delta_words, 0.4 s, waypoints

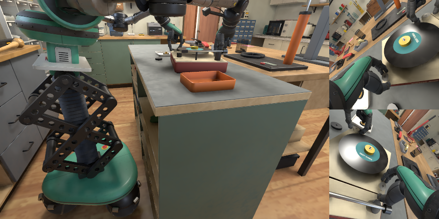R 253 128 801, -1 100 -1, 12 1 99, 40, tips 13 18 124, 23 72 125, 6 72 125, -10 40 65, -21 39 58. L 60 128 985, -1 100 1, -94 0 -35, 28, tips 15 -24 124, 24 -67 126, 6 -66 125, -10 -42 56, -22 -41 51. Base. Camera 1057, 1 47 88, 100 -1 0

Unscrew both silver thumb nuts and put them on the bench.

R left 2 down 1 away 1 cw 43 close 4t502503500i500500500m500500500r500500501l500500500 L up 5 tipnear 1 cw 44 open 9t500502500i499493499m500494500r500502507l501504507 B500500500
